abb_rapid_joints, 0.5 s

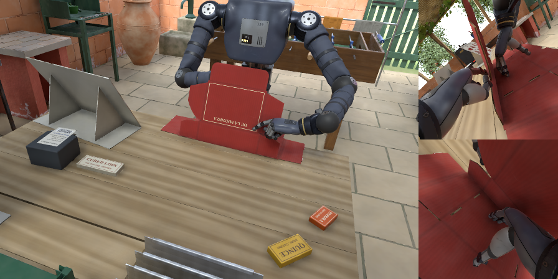R joints 39 10 -69 106 13 -94 60, 441 55 802, -8 -2 -100, 98 20 -8, 96, tips 15 -12 123, 21 106 124, 4 107 125, -13 107 122, -28 104 102. L joints 44 39 -42 66 117 -79 -86, 553 184 846, -1 -45 -89, 2 89 -45, 0, tips 33 -78 94, 28 -112 121, 6 -41 64, -9 -37 59, -22 -38 55. Torso joints 672. Base. Camera 1536 272 1422, -81 -26 -52, -33 94 5
T_ROB_R: MoveAbsJ [39.1,10.3,-68.6,106.3,12.8,-93.6,60.3], vmax, fine, tool0;
T_ROB_R: g_MoveTo 96.0;
T_ROB_R: Set_thumb [15.4,-12.1,123.0];
T_ROB_R: Set_index [21.1,106.3,124.0];
T_ROB_R: Set_middle [4.2,106.9,125.3];
T_ROB_R: Set_ring [-12.5,106.7,121.6];
T_ROB_R: Set_little [-28.1,104.4,102.2];
T_ROB_L: MoveAbsJ [44.3,38.5,-42.1,66.1,116.7,-78.5,-86.1], vmax, fine, tool0;
T_ROB_L: g_MoveTo 0.0;
T_ROB_L: Set_thumb [32.8,-78.4,94.1];
T_ROB_L: Set_index [28.4,-111.8,120.8];
T_ROB_L: Set_middle [5.5,-40.6,63.6];
T_ROB_L: Set_ring [-9.4,-37.2,58.9];
T_ROB_L: Set_little [-21.8,-37.8,54.9];
Set_torso [672.1];
Set_base [0.0,0.0,0.0];

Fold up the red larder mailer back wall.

T_ROB_R: MoveAbsJ [38.9,10.1,-68.3,105.2,14.5,-93.4,59.6], vmax, fine, tool0;
T_ROB_R: Set_thumb [14.9,-12.0,123.1];
T_ROB_R: Set_index [21.1,105.6,124.3];
T_ROB_R: Set_middle [5.2,103.1,126.2];
T_ROB_R: Set_ring [-12.6,106.7,121.6];
T_ROB_L: MoveAbsJ [45.3,33.2,-37.6,53.5,123.3,-84.3,-93.6], vmax, fine, tool0;
T_ROB_L: Set_thumb [32.7,-77.5,94.0];
T_ROB_L: Set_index [30.4,-108.7,121.8];
T_ROB_L: Set_little [-21.5,-37.5,55.2];
Set_base [0.1,0.0,0.0];
